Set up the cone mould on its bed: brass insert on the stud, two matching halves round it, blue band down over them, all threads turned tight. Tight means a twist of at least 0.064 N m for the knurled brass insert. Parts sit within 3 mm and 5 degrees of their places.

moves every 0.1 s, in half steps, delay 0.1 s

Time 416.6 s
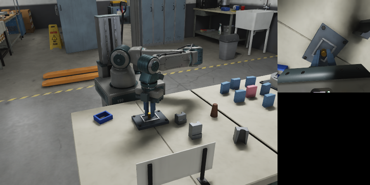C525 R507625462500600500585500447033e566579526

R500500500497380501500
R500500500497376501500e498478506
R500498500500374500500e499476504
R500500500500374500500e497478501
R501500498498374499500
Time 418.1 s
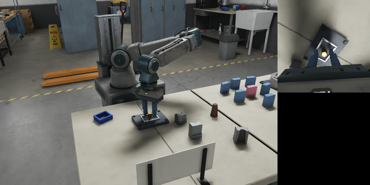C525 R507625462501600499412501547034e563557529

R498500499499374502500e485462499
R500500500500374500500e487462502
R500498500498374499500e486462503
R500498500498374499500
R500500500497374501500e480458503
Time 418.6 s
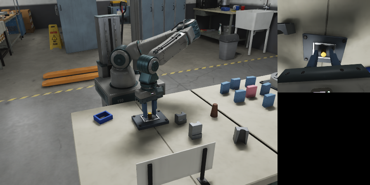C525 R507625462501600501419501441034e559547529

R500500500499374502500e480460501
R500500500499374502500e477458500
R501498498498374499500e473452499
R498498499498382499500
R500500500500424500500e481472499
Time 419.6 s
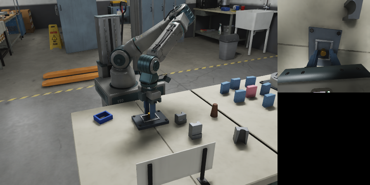C525 R507625462500600501550500413034e550532530

R501500498500624500500e532550501
R501500498500626500500
R501500496500626500500e525548501
R501500496500626500500
R501500496500626500500e520548497
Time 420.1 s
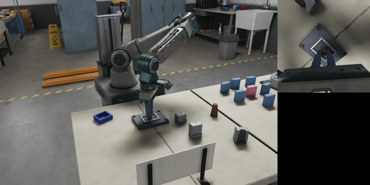C525 R507625462500600501455501411016e557542530

R501500496500626500500e518546496
R502500494500626500500e517546495
R500500494500626500500e514542497
R500500494498626499500e512542496
R500500494498626499500
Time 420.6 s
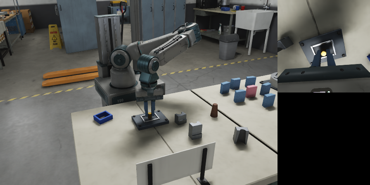C525 R507625462500600501400500500016e561554530

R498500495498628499500e511540498
R498500495500628500500
R498500495499626502500e508538496
R498500495499626502500e508538496
R498500495499626502500
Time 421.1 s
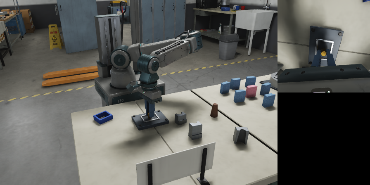C525 R507625462501600500455500589016e564562529

R497500497500626500500e506532496
R497500497500626500500
R497500497499628502500e504534495
R496500499499628502500e502532494
R496500499500626500500e504534495
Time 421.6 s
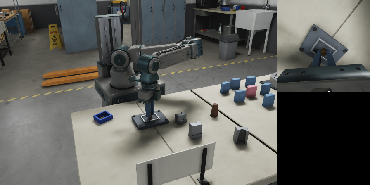C525 R507625462500600500560500580016e565570528

R496500499500626500500
R498500499502626501500e502528494
R498500499502626501500
R498500499502618501500e499526491
R498500499500576500500
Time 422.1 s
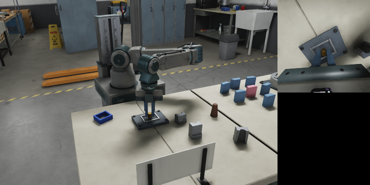C525 R507625462500600500598500482016e565577527

R498500499499530502500
hold
hold
R500500500500452500518e498492499
R498500499500402500500
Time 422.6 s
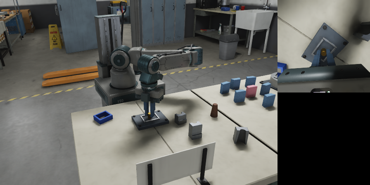C525 R507625462500600500587501450016e565579526

R500500500500376500500e502480507
R500500500498376499500
R500500500498376499500e500478506
R500500500500374500500
R500500500499374502500e498476506
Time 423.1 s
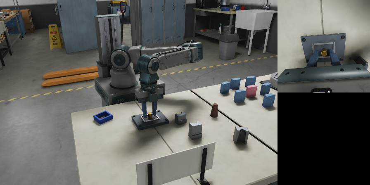C525 R507625462500600500589500545034e565573527

R500500500500376500500e500476506
R500500500500376500500e497476503
R500500500500374500500e495470502
R500498500498374499500e494466504
R497498501498376499500e493468502
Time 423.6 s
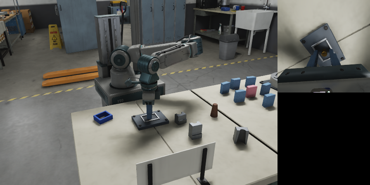C525 R507625462500600500500500600034e565566529

R497500501500376500500
R500500500500376500500e493468502
R501500498500374500500
R500500500499374502500e490468503
R499500502497376501500e490466505
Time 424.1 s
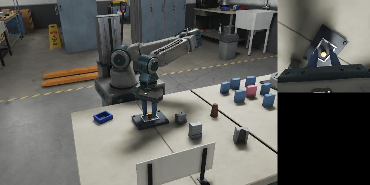C525 R507625462501600500411501545034e563557529

R499498502498376499500e489464502
R500498500500376500500
R498500499500374500500e485460501
R500500500500374500500
R500500500499376502500e482462502
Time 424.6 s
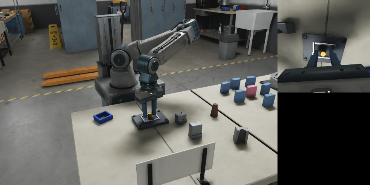C525 R507625462501600500420501440034e559547530

R500498500498376499500e480460501
R500500500498376499500
R498500499500376500500e475454499
R498498499499382502500e476458502
R500498500500424500500
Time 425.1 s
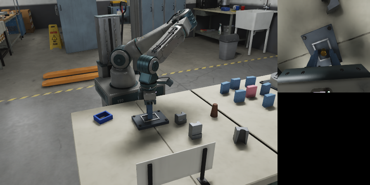C525 R507625462500600501517501402034e553536529

R502500501498470499500
hold
R500500500500500500500
hold
R500500500500508500476
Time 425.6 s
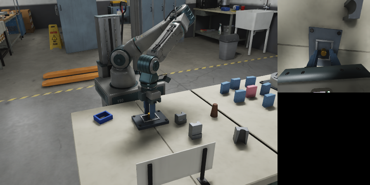C525 R507625462500600500549500413034e551532530

R500500500500550500500e516524504
R500500500500594500500
R500500500502620501500e530548500
R500500500502624501500e528550500
R501500498500626500494e526550499
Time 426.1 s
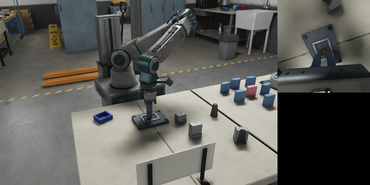C525 R507625462500600501497501400016e555538530

R499500497500626500500e522546499
R499500497500626500500e520546497
R499500497500624500500
R499500496500624500500e516542497
R499500496500626500500
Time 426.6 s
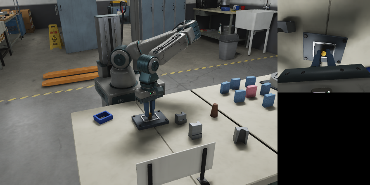C525 R507625462501600500409501458016e560550530

R498500495500626500500e512542496
R498500495500626500500e512542496
R498500495499626502500
R497500497499626502500e508536496
R497500497500624500500e508538495
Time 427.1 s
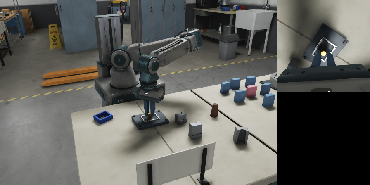C525 R507625462500600500422500562016e563560529

R495500496500624500500
R495500496500626500500e505532493
R495500496501626503500e506534496
R494500498501626503500e506538496
R496500499499626502500
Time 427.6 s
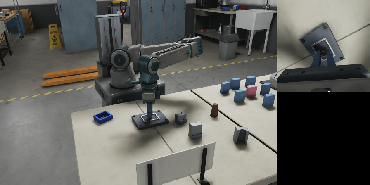C525 R507625462500600500521500598016e565568528

R496500499499626502500e500526494
R496500499500624500500e502530494
R496500499502624501500
R496500499502626501500e502526494
R498500499501626503500e501526496
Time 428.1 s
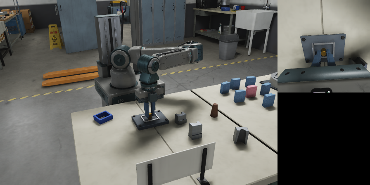C525 R507625462500600500597500526016e565575527

R498500499499618502500e499526496
R498500499500576500500
R498500499500532500500
hold
hold
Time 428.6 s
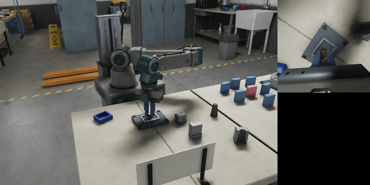C525 R507625462500600500586500450016e565579526

R498500499500450500518e501492503
R498500499500400500500e502488505
R500500500500376500500
R500500500498376499500e500476506
R500498500498374499500e500478506
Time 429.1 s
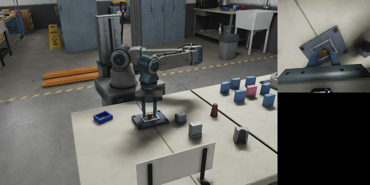C525 R507625462500600501600500502034e565576527

R500500500500374500500
R500500500500374500500e500474506
R500500500500376500500
R500498500498376499500e498474506
R500498500498374499500
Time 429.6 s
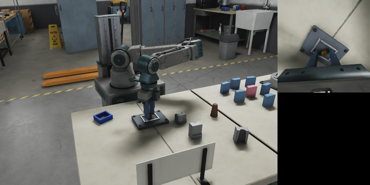C525 R507625462500600500543500590034e565570528

R500500500500374500500e495472502
R500500500500374500500e495472502
R500500500500376500500e495474502
R497500501500376500500
R499500502500374500500e490464503
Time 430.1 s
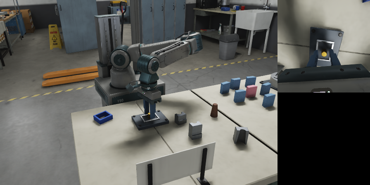C525 R507625462500600500438500579034e564562529

R500500500498374499500e490466503
R500500500498376499500e490468503
R500498500500376500500
R498498499499374502500e487462502
R498500499499374502500e487464502
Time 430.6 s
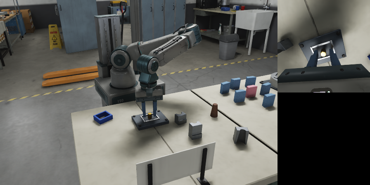C525 R507625462501600500402501480034e561552529

R500500500498376499500e485462501
R500500500500376500500
R497498501500374500500e478456501
R500500500500374500500e478458501
R500500500498376499500e476458502
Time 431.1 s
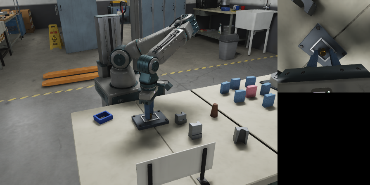C525 R507625462500600501474501403034e556542530

R500500500498384499500
R500498500500424500500e483472500
R500498500500468500500
hold
hold
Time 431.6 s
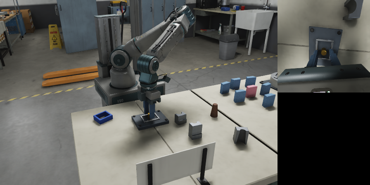C525 R507625462500600501550501413034e552533529

R500500500500550500475e513520500
R500500500500600500500e525540503
R500500500500624500500e529550502
R500500500500626500500
R501500498502626501500e522546497
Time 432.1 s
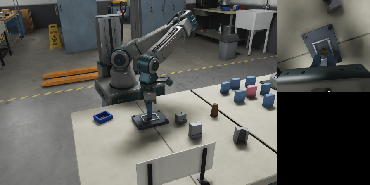C525 R507625462500600500497500400016e555540530

R501500498502626501500e522548497
R501500496500626500504e520548497
R499500496500626500500e518542498
R499500496500624500500e514542497
R498500495500624500500
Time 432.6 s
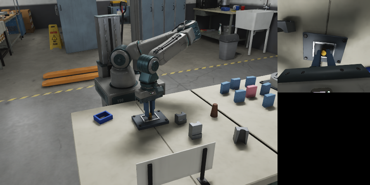C525 R507625462500600501409501458016e561551530

R498500495498626499500e513540498
R498500495499626502500
R498500495499626502500e508538495
R496500494499626502500e508538495
R495500496499626502500e508542495
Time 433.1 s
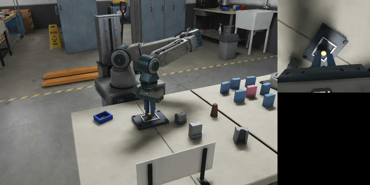C525 R507625462500600500422500562016e563560529

R495500496499626502500
R495500496499626502500e504530495
R494500498499626502500e504532495
R494500498499626502500e503536492
R494500498500626500500
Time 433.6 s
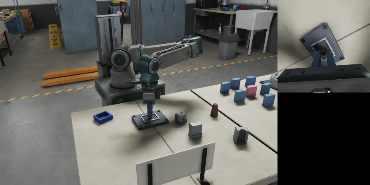C525 R507625462500600500521500598016e565569528

R494500500500626500500e504532495
R496500501501626503500
R496500501501626503500e500528494
R496500501502626501500e502528494
R497500501500626500500
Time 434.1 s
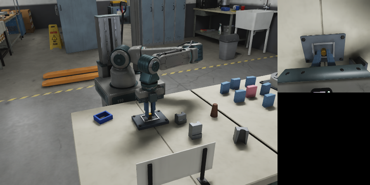C525 R507625462500600500597500524016e566575527

R497500501502618501500e501522496
R497500501502576501500
R497500501502532501500
hold
hold
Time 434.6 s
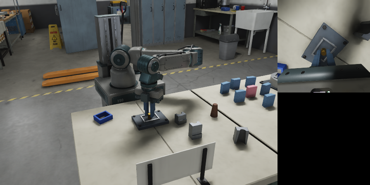C525 R507625462500600500586500449016e565580526

R499500502500450500518e499492502
R497500501500402500500e499486502
R497500501499376502500
R500500500499376502500e501478509
R502500501500376500500e500478506
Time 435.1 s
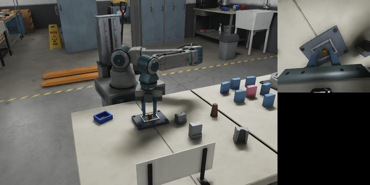C525 R507625462499600500600501500034e565577527

R501500498500376500500e497478501
R499500497500376500500e499474504
R500500500500376500500e497474503
R500498500500376500500e498472506
R500498500500376500500e495470502
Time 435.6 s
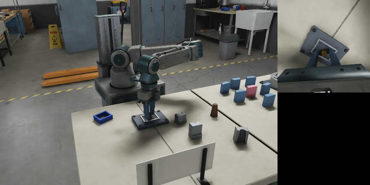C525 R507626462499600500545501589034e565571528

R500500500498376499500e493468502
R500500500500376500500e493468502
R499500502500376500500e493470502
R500500500500376500500e493468502
R500500500500376500500e493470502
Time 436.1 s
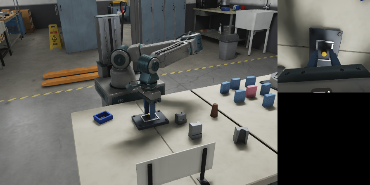C525 R507625462500600500441500581034e564563529

R498498499500376500500
R500500500500376500500e490464503
R500500500500376500500e490466503
R500500500498376499500e489466502
R500498500498384499500
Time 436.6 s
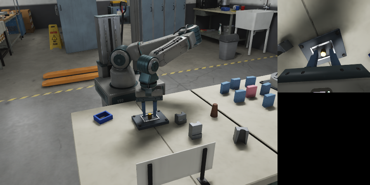C525 R507625462500600500401500485034e562554529

R497498501500424500500
hold
hold
hold
R500500500500546500476e510524502
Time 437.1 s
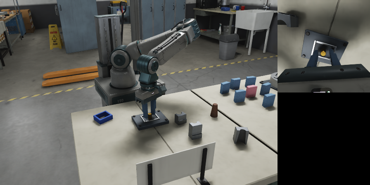C525 R507625462501600501424501435034e559548529

R500500500500592500500
R500502500500616500500e515542499
R497500497500618500500
R497500497500616500500e512540496
R497500497500616500494
